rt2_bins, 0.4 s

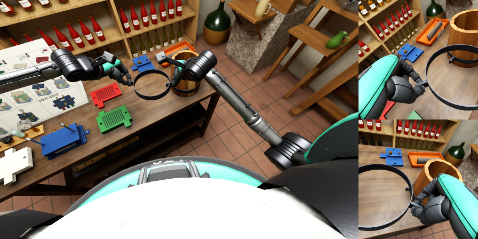R 461 -44 1019, 5 33 -94, 99 -16 0, 0, tips 15 38 124, 16 53 125, 6 45 63, -10 43 56, -22 41 51. L 488 134 1021, -4 -33 -94, -99 15 -1, 0, tips 15 -41 124, 17 -57 125, 6 -45 63, -10 -42 56, -22 -42 51. Base. Head -8 62. Camera 66 -9 1459, 46 -7 -89, -14 -99 0

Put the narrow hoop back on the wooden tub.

0 137 111 181 128 129 148 255 129 128 128 127 129 129 128 128 128 128 128 128 128 128 128 123 112 181 127 127 149 255 128 128 128 128 128 128 128 128 128 128 128 128 128 128 128 128 128 128 128 128
